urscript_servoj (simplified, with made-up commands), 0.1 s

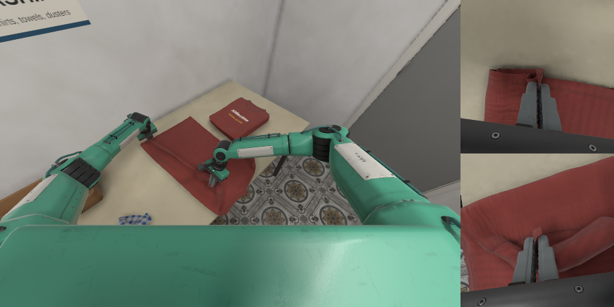R joints 67 12 -104 88 89 -57 -61, 437 91 859, -29 30 -91, 72 70 0, 5. L joints 50 37 -57 50 43 -63 59, 746 500 837, 26 26 -93, 70 -72 0, 3. Torso joints 780. Base. Head 0 55. Camera 129 2 1560, 57 0 -82, 0 -100 0
right: servoj([1.1628, 0.2094, -1.8226, 1.5338, 1.5507, -1.0006, -1.0710])
right: rq_move(245)
left: servoj([0.8799, 0.6389, -0.9980, 0.8699, 0.7421, -1.0961, 1.0321])
left: rq_move(248)
set_torso([0.780])
set_base([0.000, 0.000, 0.0000])
set_head([0.0012, 0.9579])

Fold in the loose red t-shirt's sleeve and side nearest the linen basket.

right: servoj([1.1440, 0.2141, -1.8234, 1.5001, 1.5517, -0.9944, -1.1099])
right: rq_move(240)
left: rq_move(255)
set_base([0.000, 0.000, -0.0003])
